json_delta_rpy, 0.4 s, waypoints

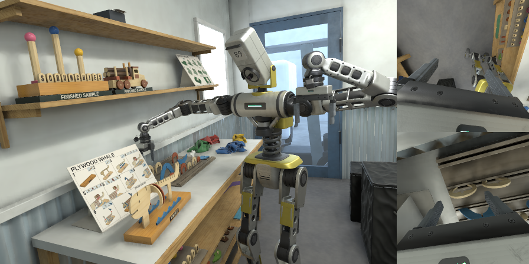R 330 -628 123, -1 0 -100, -94 -34 1, 98. L 249 328 390, 0 0 -100, 0 -100 0, 110. Base. Camera 1206 692 553, -70 -69 -18, -69 72 -9

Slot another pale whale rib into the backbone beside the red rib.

{"right": {"position": {"x": 0.6, "y": -0.1, "z": -70.5}, "rotation": {"roll": -0.3, "pitch": -0.4, "yaw": 0.1}}, "left": {"position": {"x": 0.0, "y": -0.3, "z": 0.2}}}
